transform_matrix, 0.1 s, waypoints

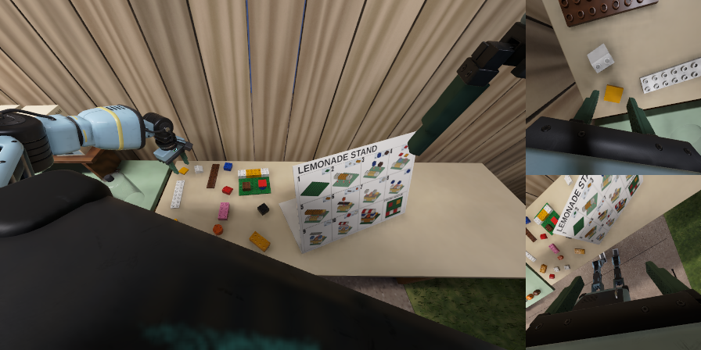R 337 -142 1252, 0 0 -100, 0 -100 0, 110. L 485 520 812, 0 0 -100, -99 12 0, 50. Base. Head 20 52. Camera 146 26 1376, 58 21 -79, 34 -94 0
right matrix: 1.000 -0.001 -0.001 0.337 -0.001 -1.000 0.000 -0.142 -0.001 0.000 -1.000 1.252; gripper: 0.110
left matrix: -0.117 -0.993 -0.001 0.485 -0.993 0.117 -0.002 0.520 0.002 0.000 -1.000 0.812; gripper: 0.050
base: 0.000 0.000 0.000
head: 0.351 0.906

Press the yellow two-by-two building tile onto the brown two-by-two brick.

right matrix: 1.000 -0.001 0.000 0.337 -0.001 -1.000 0.000 -0.142 0.000 0.000 -1.000 1.252
left matrix: -0.109 -0.994 0.002 0.486 -0.994 0.109 -0.002 0.519 0.002 -0.002 -1.000 0.793
head: 0.345 0.900
